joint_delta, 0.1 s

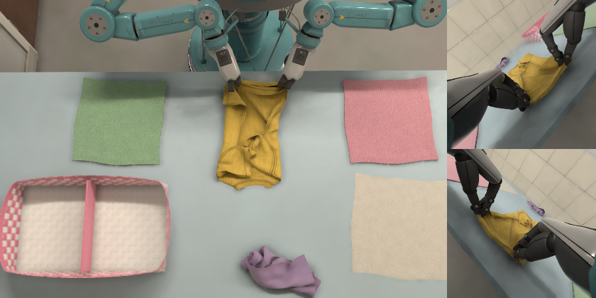R joints 60 36 -88 137 5 -84 83, 391 -40 819, 13 17 -98, 95 27 17, 0, tips 13 42 125, 21 49 125, 2 48 124. L joints 52 49 -81 142 4 -78 79, 387 99 819, 14 -16 -98, -95 24 -18, 0, tips 16 -44 125, 23 -55 127, 5 -39 121. Torso joints 241. Base. Camera 880 -64 2042, -23 -1 -97, -1 100 0

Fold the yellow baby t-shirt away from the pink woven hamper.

R491482493489480497502500t506533484i498479489m503492495 L486522498508480510507500t503466483i495526488m500502498 B500500500
